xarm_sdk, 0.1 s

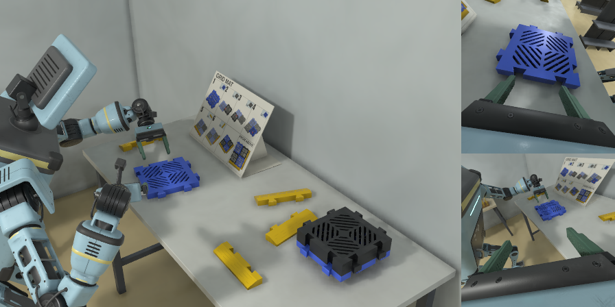R 364 -293 1089, 21 87 -45, 98 -21 6, 110. L 561 288 842, 6 -81 -59, -100 -6 -1, 89. Base. Camera 243 -1636 1978, 27 82 -51, 95 -33 -3
right.set_servo_cartesian([363.5, -293.3, 1089.3, 172.3, -63.2, 84.9])
right.set_gripper_position(850)
left.set_servo_cartesian([560.7, 287.6, 841.6, -179.5, -53.9, -86.8])
left.set_gripper_position(687)
base.move(0.0, 0.0, 0.0)

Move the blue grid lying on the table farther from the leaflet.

right.set_servo_cartesian([363.6, -293.3, 1089.3, 172.3, -63.2, 84.9])
left.set_servo_cartesian([558.9, 279.7, 833.9, -179.5, -53.9, -86.8])
